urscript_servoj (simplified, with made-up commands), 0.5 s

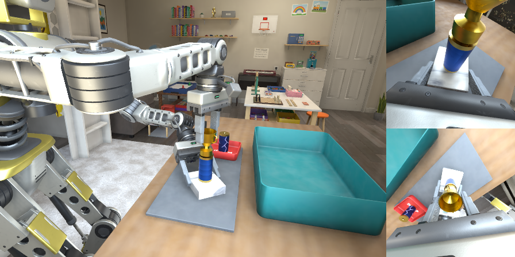R joints 87 26 -80 79 -94 98 99, 515 -117 166, 0 0 -100, -72 -70 0, 49. L joints 41 11 -54 77 -113 46 -34, 511 -105 29, 26 -79 -56, -95 -32 0, 80. Torso joints 354. Base. Camera 434 -677 384, 7 94 -33, 100 -7 2
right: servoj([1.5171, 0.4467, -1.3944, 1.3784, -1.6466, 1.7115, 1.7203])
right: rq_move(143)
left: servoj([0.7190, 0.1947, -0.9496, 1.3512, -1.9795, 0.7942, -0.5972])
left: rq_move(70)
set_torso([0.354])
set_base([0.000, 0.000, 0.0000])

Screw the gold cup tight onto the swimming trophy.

right: servoj([1.5203, 0.4471, -1.3996, 1.3783, -1.6439, 1.7088, 1.4756])
right: rq_move(71)
left: servoj([0.7205, 0.1944, -0.9507, 1.3515, -1.9819, 0.7971, -0.5939])
left: rq_move(94)
set_base([0.000, 0.000, -0.0001])
